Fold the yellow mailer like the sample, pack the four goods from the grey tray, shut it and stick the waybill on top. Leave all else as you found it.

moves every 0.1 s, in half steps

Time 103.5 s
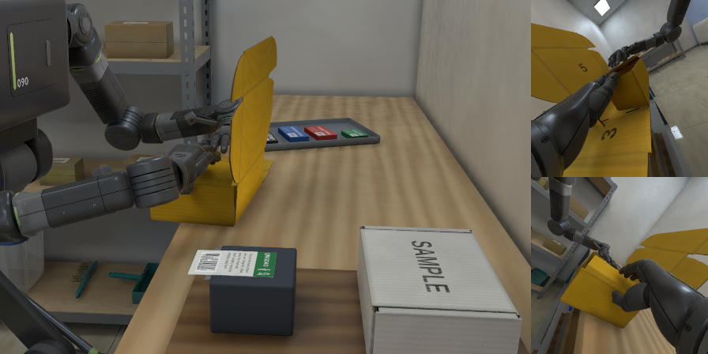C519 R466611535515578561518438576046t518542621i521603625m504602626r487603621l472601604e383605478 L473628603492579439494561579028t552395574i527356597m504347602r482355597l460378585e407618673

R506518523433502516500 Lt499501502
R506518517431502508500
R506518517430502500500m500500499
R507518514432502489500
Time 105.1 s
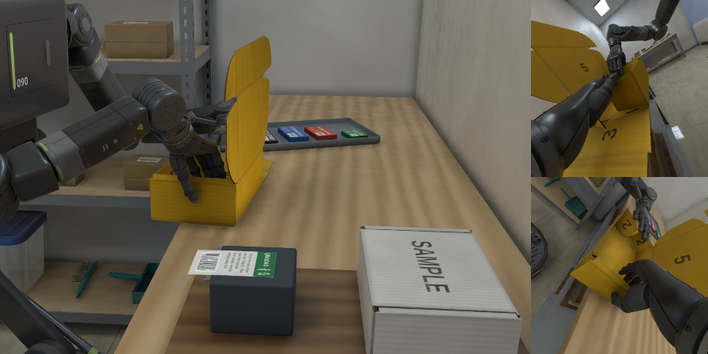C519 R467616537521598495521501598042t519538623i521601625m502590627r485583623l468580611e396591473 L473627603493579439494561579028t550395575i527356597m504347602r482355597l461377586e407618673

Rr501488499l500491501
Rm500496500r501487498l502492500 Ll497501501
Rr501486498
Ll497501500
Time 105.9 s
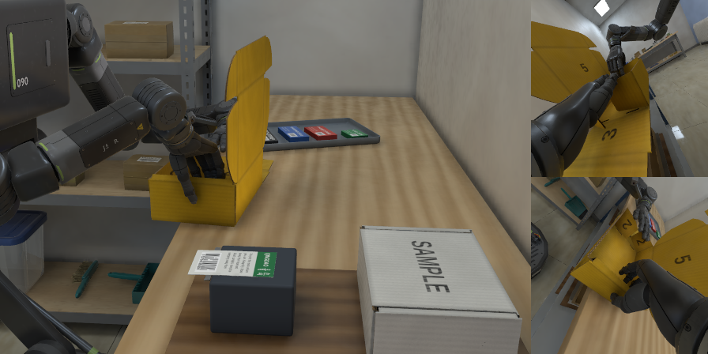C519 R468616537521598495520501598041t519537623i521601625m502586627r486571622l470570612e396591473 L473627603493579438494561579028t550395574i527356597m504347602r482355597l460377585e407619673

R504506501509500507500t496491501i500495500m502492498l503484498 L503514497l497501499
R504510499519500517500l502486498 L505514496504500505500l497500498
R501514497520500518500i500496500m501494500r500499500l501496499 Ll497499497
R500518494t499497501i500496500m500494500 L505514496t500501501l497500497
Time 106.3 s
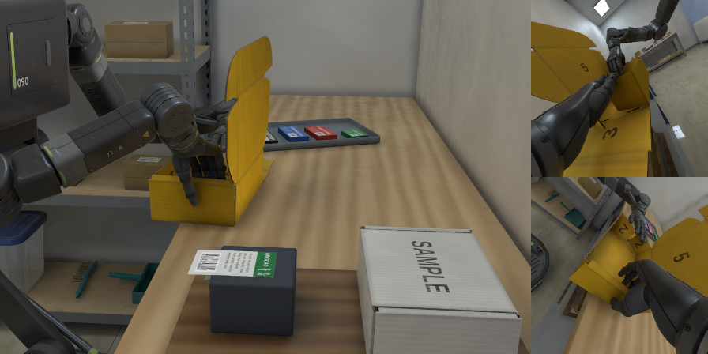C519 R468617538513599504520494598043t515528624i521595626m504577626r488569622l471559610e396592474 L473627603494579439494561579028t550394574i527356597m504347602r482355597l459376584e407619673

R500520494t500497500i500495500m500494500 Ll498499496
R500520494t500498500m500494500 Ll498499496
R500518494i500496500m500494500l501498499 Lt500501503l500499496
R500516494497500503500t500499500i500495500m500494500 Lt499501503l501500499
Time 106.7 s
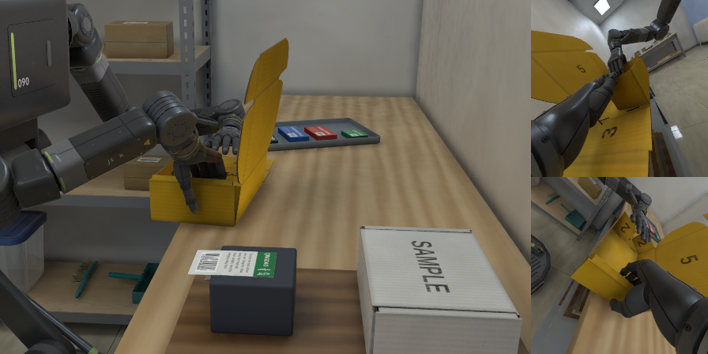C519 R468620537513599504520493598039t515526624i521590625m504569626r487569622l472560610e395593475 L474628603492579439493561579027t550394573i527356597m504347602r482355597l458375579e407619673

Rm500494500 Lt498501503
Ri500495500m500494500 Lt499502503l501501502
R498504494i500495500m500494500 Lt500502504
Ri500495500m500494499 Ll501501503
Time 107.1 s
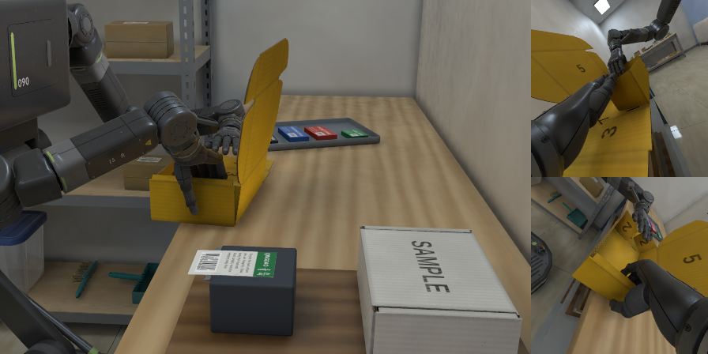C519 R468620537512599503520495598033t515525624i521583625m504563626r487569622l472560609e396593475 L474628603492579439493560579027t548394574i527356597m504347602r482355597l459375580e407618673

R498502494i500495500m500499499 Ll501501503
R498500494i500495500 Lt501502503l501501503
R497498492i500495500l501499500 Lt502503502l501502503
Ri500495500 Lt503503502l500502503
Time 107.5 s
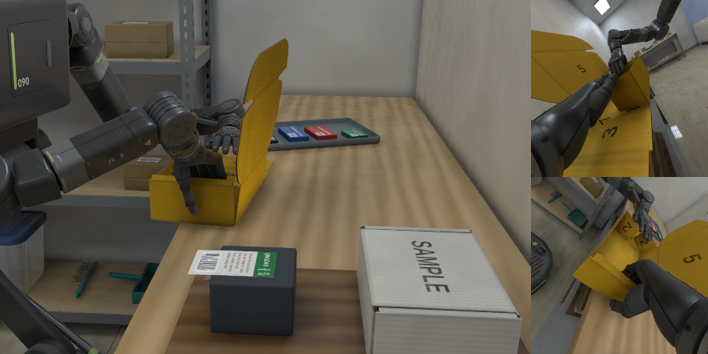C519 R467620537512599503520495598030t515525624i521577625m504564626r487569622l472561610e396593475 L474628603492579439493561579028t548394575i527356597m504347602r482355597l460375582e407618673

R500496494i500495500 Lt503502502l500502503
R501496496i500495500 Ll500502504
R501494496i500495500 Lt502501502
Ri500495500
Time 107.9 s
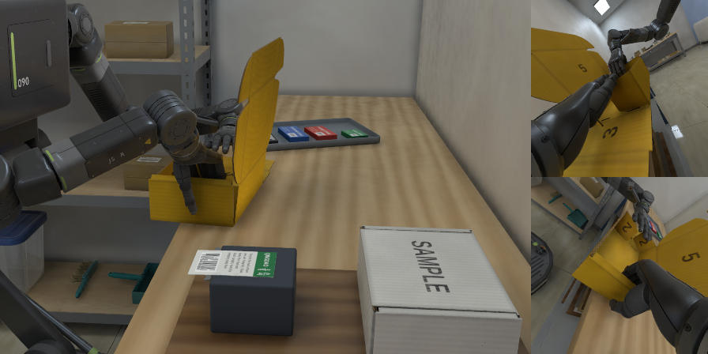C519 R467620537511599502520495598027t515525624i521571626m504564626r487569622l473561610e396593475 L474628603493579439494561579028t548394575i527356597m504347602r482355597l461375583e407618673

Ri500495500 Lt502501501l499504505
R501496496i500494500m500499500 Lt504502501
Ri500494500 Lt505502500
Ri500494500 Lt505502500
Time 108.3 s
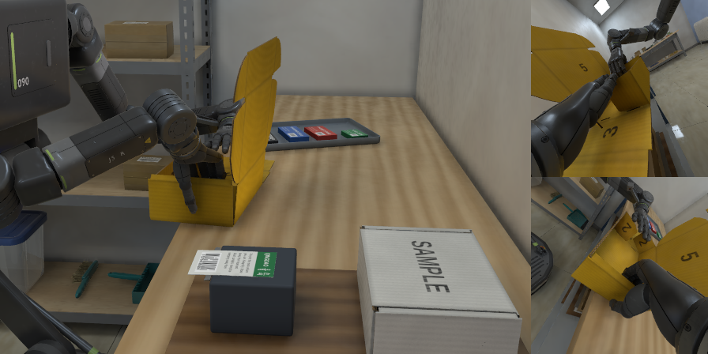C519 R467619537511599502520495598025t515525624i521565626m504565626r487569622l473561610e396592475 L474628603493579439494561579028t549394575i527356597m504347602r482355597l461377585e407618673

Rt500502500i500498500m500498499r500499500l500499499
Rt501515497i500493498m500495498r500497499
Rt503527491i499487495m501492497r500496499 Lt503501501
R499498496502502499500t503531487i499483493m501490496r501495499l500498500 Ll499502502
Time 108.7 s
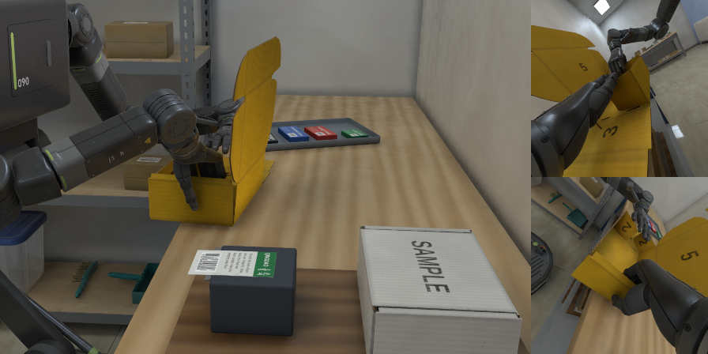C519 R467619536511599502520495598007t516537622i521559624m504560624r487566621l473560609e396592474 L474628603493579439494561579028t551394574i527356597m504347602r482355597l460377586e407618673

Rt503524489l500499500
R499498503t503523490i500486495m500492497r500497499l500498500 Lt503502502
R499496504501502502500i500485495r500498500 Lt504503502l499502501
R500496506m500491497r500498500l500497499
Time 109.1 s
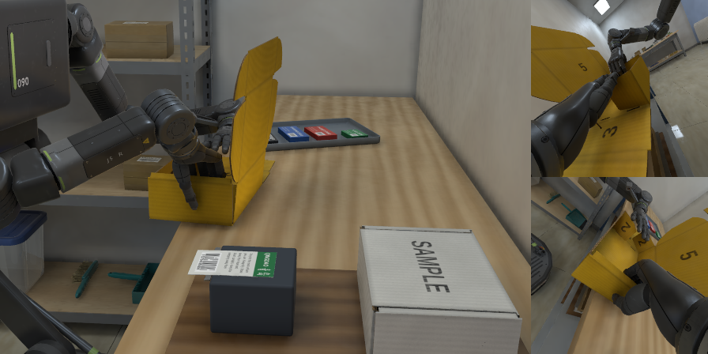C519 R467619536511599503522495598006t516537622i521558624m504558624r488562620l473559609e395593474 L474628603493579439493561579028t552395574i527356597m504347602r482355597l460379587e407618673

Rt503525489i499485494m500491497 Lt504503502l499501501
Rr500498500 Lt502502502l499500500
R501498502 Lt501502503
Lt500501503l499501501
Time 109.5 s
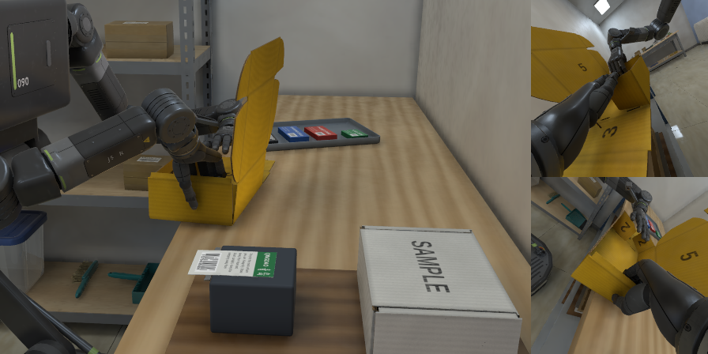C519 R467619536511599503522495598006t515537623i521557624m504557625r488560621l472559609e396592474 L474628602493579439493561579028t552395574i527356597m504347602r482355597l460378586e407618673

Rt503526488r500498500l501499500 Ll500502502
Lt501502502
L499506498
Ri499487495r500498499 L501490496t502503502l500501502
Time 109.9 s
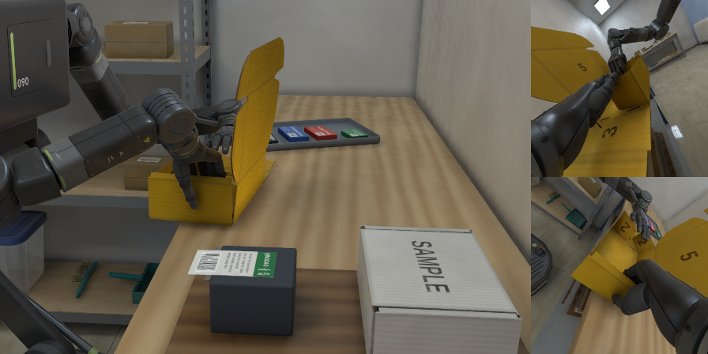C519 R467619536511599503522495598006t515537623i521557624m504557625r488559621l473559609e396592474 L474628602493579439493561579028t551395574i527356597m504347602r482355597l460379587e407618673

L504470492502504506500t502502503
L515458488500512513500l500500501
L527452486501520519500t502500500l500498498
Ri499485494m501491496r500499500l500499500 L524468489502516516500t502499498
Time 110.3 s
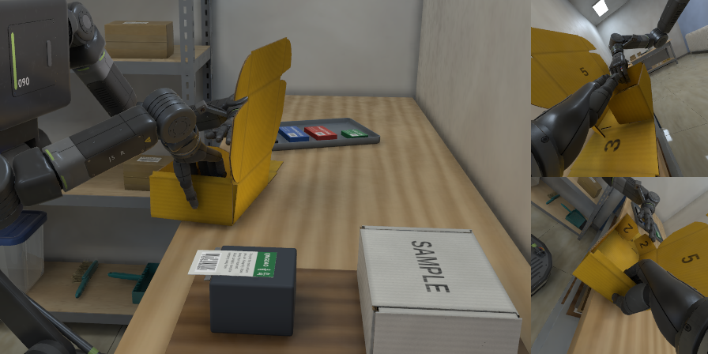C519 R467619537511599503522495598005t516538622i521558625m504558625r488558620l473558609e396592475 L477621600481578441495560580030t554397576i527356597m504347602r482355597l460378587e415616672

L512482493502510510500l500498498
Lt501500498
Lt501500499
L496498501t500500499
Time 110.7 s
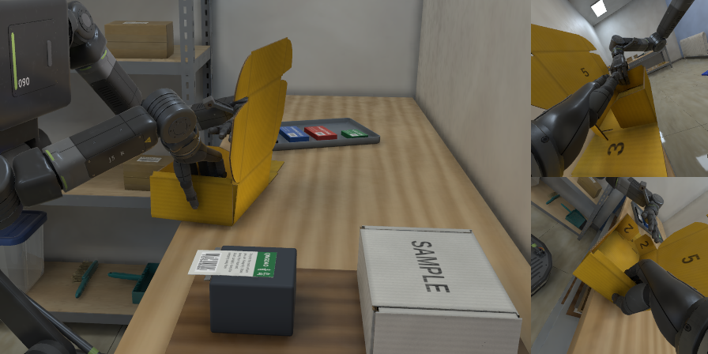C519 R467619537511599503522495598005t516538622i520558625m504558625r488558621l473558609e396592474 L477620600477578442495559581030t556396574i527356597m504347602r482355597l460377585e420614670

Lt500500501
Lt499500500
hold
hold
Rt502525489r500498500 L496498499t501500500
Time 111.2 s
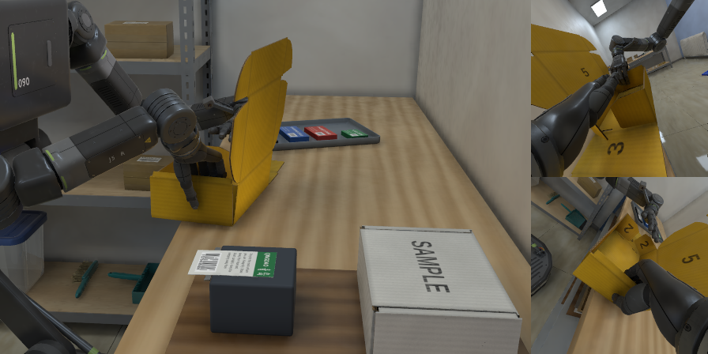C519 R468619537511599503522495598005t516538622i520558625m504558625r488558621l473558609e396592474 L477620600477578442495559581029t555396574i527356597m504347602r482355597l460377585e420614670

hold
hold
hold
R502498499499494498500 L493498505500496500500
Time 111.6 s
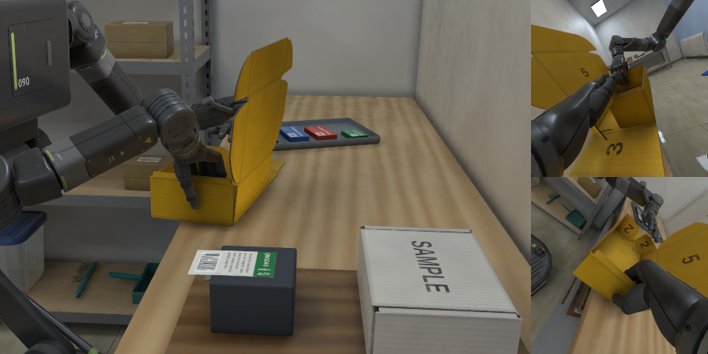C519 R468619537511599503521495598005t516538623i520558625m504558625r488558621l473558609e396592474 L477620600477578442495559581029t556396574i527356597m504347602r482355597l460377585e419614671

R504498499499488498500 L486498509500492500500
R508498499500486500500t501524489m501490495r500497499l500499500 L482500515500488500500
R506496500500484500500 L482500515499490498500
R508496499500484500500 L481502513500490500500
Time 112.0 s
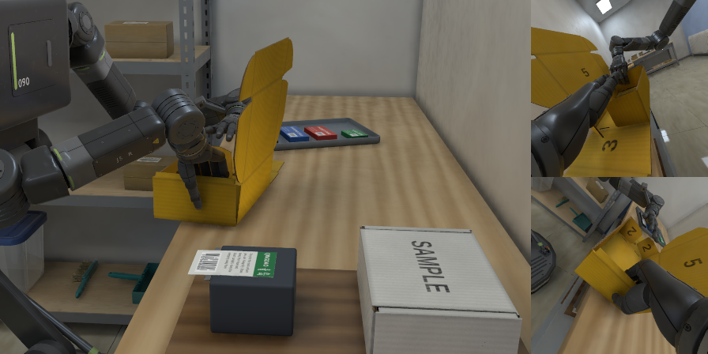C519 R469619537511599504512495599005t516538623i519558625m505557625r487556621l473557609e398592476 L474620603482578440490559580029t556396574i527356597m504347602r482355597l460377585e414616673

R508496497500484500500 L483500513500490500500
R508500497500484500500 L483500513500490500500
R506498498500486500500 L483500513500490500500
R504498499500490500500
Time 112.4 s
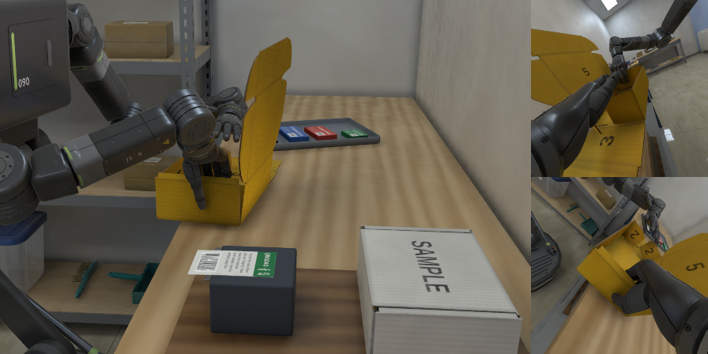C519 R471619536510599505502495600005t517538623i519559625m505557624r488555620l473557609e401591478 L472621605485578439485559579029t556396574i527356597m504347602r482355597l460377585e408616676

L492498503500496500500
hold
Rt499524489i501484493r500499500l500499500 L497498499
hold
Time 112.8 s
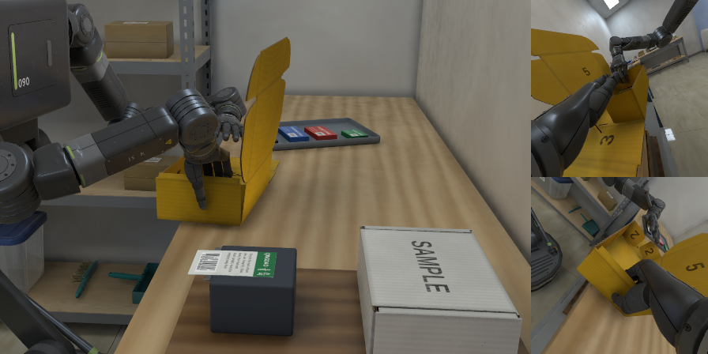C519 R471619536510599505501495600005t517538623i520559625m505557624r487555620l473556609e402590478 L471621605486578439484559579029t556396574i527356597m504347602r482355597l460377585e407617677

hold
hold
Rt498524489i499485494r501498499l500499500
R496498499
hold
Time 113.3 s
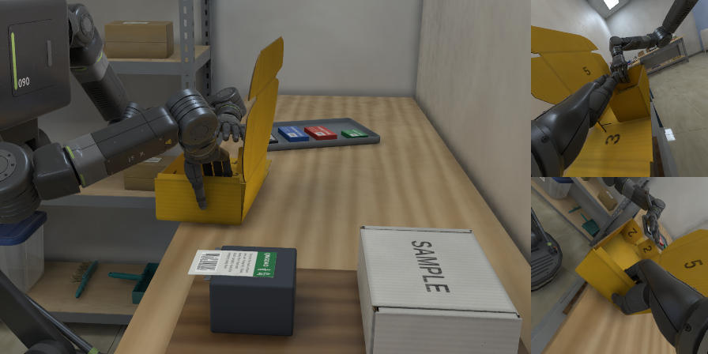C519 R471619536510599505501495600005t517538623i521558625m505557624r488555620l473555609e402590478 L471621605486578439484559579029t556396574i527356597m504347602r482355597l460377585e407617676

hold
hold
Rt497521491i499487496m500492496r500499500 L521502499501510502500
Rt496516493i499490496m500493496 L539506496499518503500
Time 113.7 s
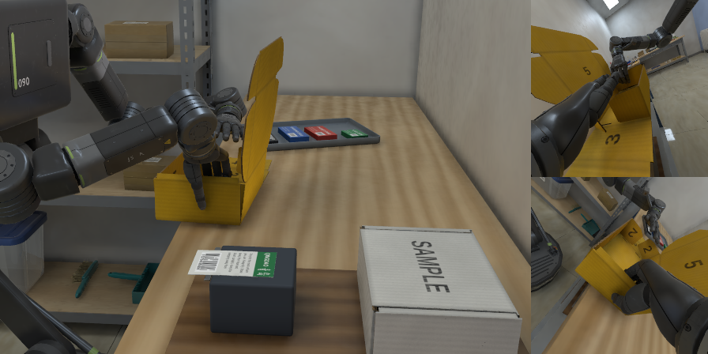C519 R471619536510599505501495600005t517538623i521559625m505557624r488555620l473555609e402590478 L472621605485578439485559579029t556396574i527356597m504347602r482355597l460377585e408616676

Rt495513495i499491497m500494497 L539518496499518504500
Rt495511496 L518530498500512506500
Rt495510496i500493497m500495497r500499500 L499526496
Rt495509497i500494498 L487512494501502504500
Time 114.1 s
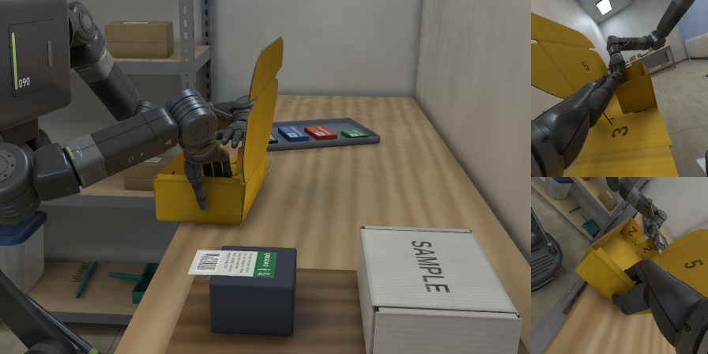C519 R471619536510599505501495600006t516537623i521558625m504557624r488555621l473555609e402590478 L477625605477577440491560580029t556396574i527356597m504347602r482355597l461375583e416615672

Rt495508497m500496498 L479508490502500506500l500503503
L479510489l499503503
Rt496508497i500494498 L481510488502500506500
Rt496509497i500493498m500495498 L481508488502500506500l499503503
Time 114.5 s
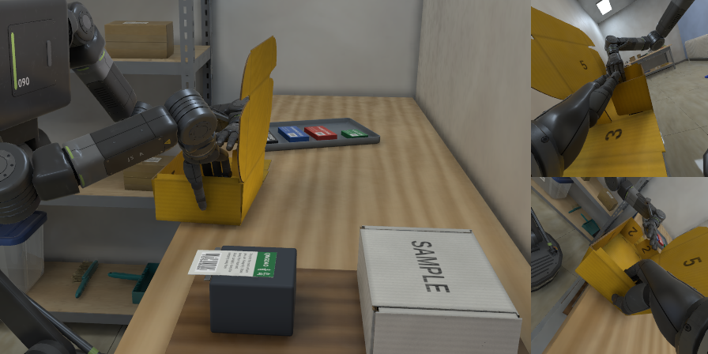C519 R471619536510599505501495600007t515536623i521559625m504557624r488555621l473555609e402590478 L474625603476576440490559580029t556396574i527356597m504347602r482355597l460375582e414616672

Ll499503503
L490506495503500503500
L499510498502498493500l500505506
Ri500494498 L505514496501496480500l500506507
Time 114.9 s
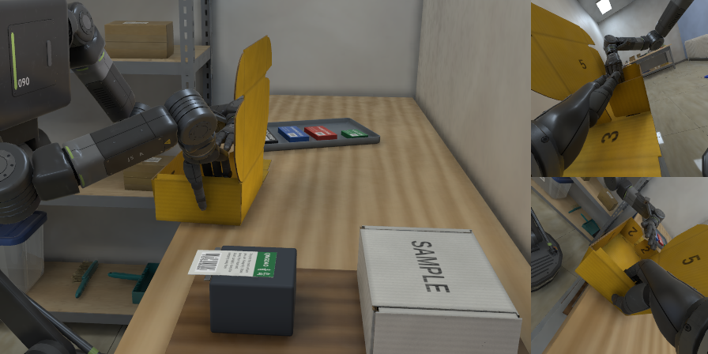C519 R471619536510599505501495600007t515536623i521559625m504557625r488555621l473555609e402590478 L473626602477577440490559580029t556396574i527356597m504347602r482355597l460375582e413616672

L509518495501496474500
L508516497502496476500l499504504
L504512499501498485500l500504504
Lt500501502l500504504
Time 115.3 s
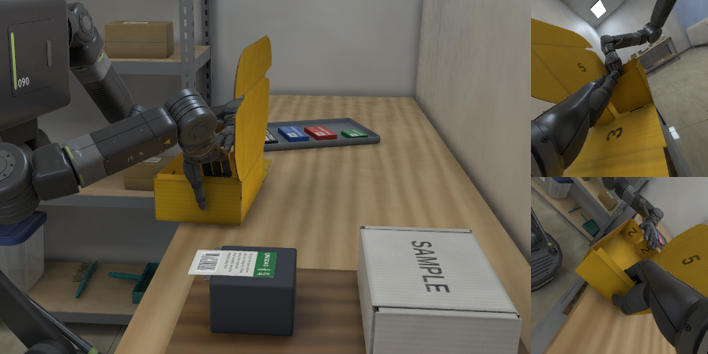C519 R471619536510599505501495600007t515536623i521559625m504557625r488555621l473555609e402590478 L476627601491579439498561579028t555394572i527356597m504347602r482355597l460379586e411618672

L497510499
Ll501502503
Lt502503503
Lt502503504l501501502
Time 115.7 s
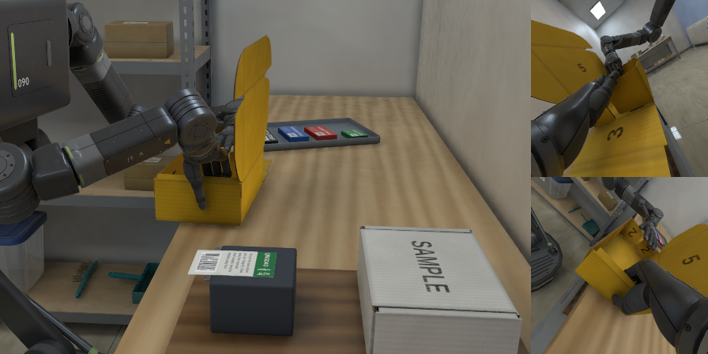C519 R471619536510599505501495600007t515536623i521559625m504557625r488555621l473555609e402590478 L476627601491579439498561579028t553394573i527356597m504347602r482355597l460379587e411618671

Ll500501502
Rt498504499i500497499m500497499 Lt503504504l500500501
Rt499500500i500499500m500499500r500499500 Lt503504504
Rt500499500i500501500m500501500r500501500l500501500 Lt504504504l500503503
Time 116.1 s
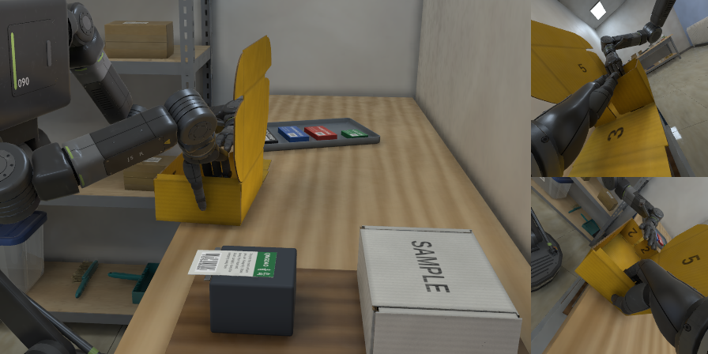C519 R471619536510599505501495600008t516535624i522559626m504557625r488555621l473555609e402590478 L476627601491579439498561579029t553395574i527356597m504347602r482355597l460376585e411618671

Rt500499500i500502500m500502500r500502500l500502500 Lt503503503l500504505
Lt503503503
Lt504503503l499502502
R500498500498504488500m500499499 Lt504503503l500504504
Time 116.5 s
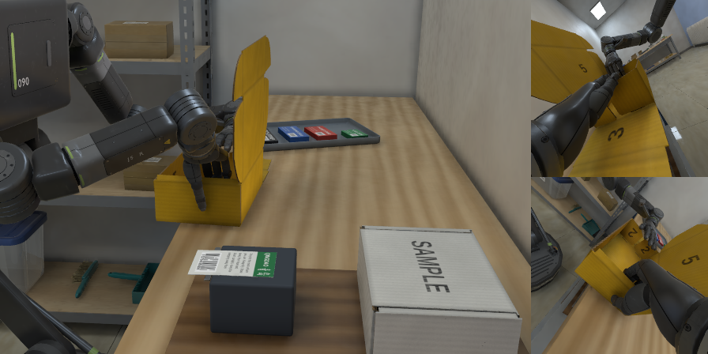C519 R471619536511599505501495600012t516534624i522562626m504560625r488558621l473557609e402590478 L476627601492579439499561579029t553396575i527356597m504347602r482355597l461377586e411618671

R500500500497510467500i500498499 Lt505503502l500505505
R501502497495514451500 Lt506504502l499501500
R501504497496516442500t499500499 Ll498500499
R504504499496516442500i500498500 Lt506503502l497499498
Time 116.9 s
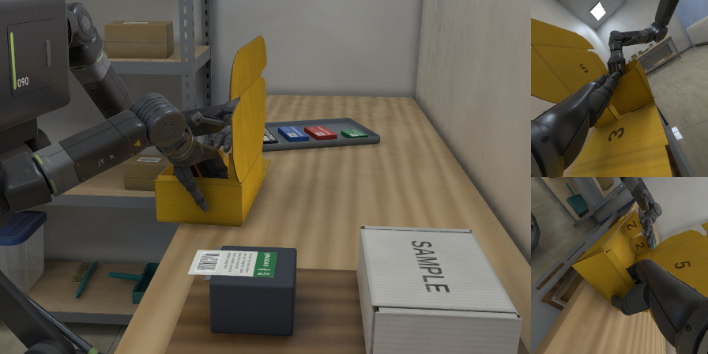C519 R472619536540591500509496600012t516534623i522561625m504560625r488558621l473557609e392594473 L476627601492578439499562579029t555396575i527356597m504347602r482355597l461378587e411618671

R504506501495518440500 Lt505503502l497500498
R504508501496514448500t500501500m501498499 Lt505503502l497500498
R502514499497510463500i499500500 Lt505504502l497500498
R502518499499506479500i500501500r500498499 Ll498500498
